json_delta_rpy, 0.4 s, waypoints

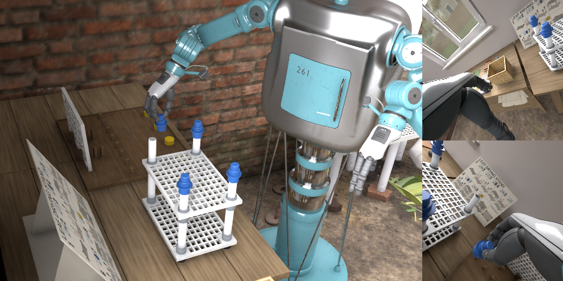R 404 -366 246, 0 0 -100, 96 -28 0, 16, tips 15 29 124, 21 61 125, 4 59 125. L 387 272 310, 0 0 -100, -100 0 0, 96, tips 15 12 123, 21 -106 124, 4 -106 125. Base. Camera 1481 524 1037, -71 -46 -53, -58 81 7

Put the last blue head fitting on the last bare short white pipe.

{"right": {"position": {"x": 84.2, "y": 51.2, "z": 72.6}, "rotation": {"roll": 0.7, "pitch": 0.2, "yaw": 12.0}, "grip": 0.01, "thumb": {"thumb_x": 0.0, "thumb_y": 4.5, "thumb_z": -1.0}, "index": {"index_x": -0.1, "index_y": -4.7, "index_z": -1.4}, "middle": {"middle_x": 0.1, "middle_y": -1.6, "middle_z": -0.6}}, "left": {"position": {"x": 0.0, "y": 0.1, "z": -0.1}, "rotation": {"roll": -0.1, "pitch": 0.0, "yaw": 0.0}}, "base": {"forward": 0.0, "left": -0.1, "turn_left": 0.0}}
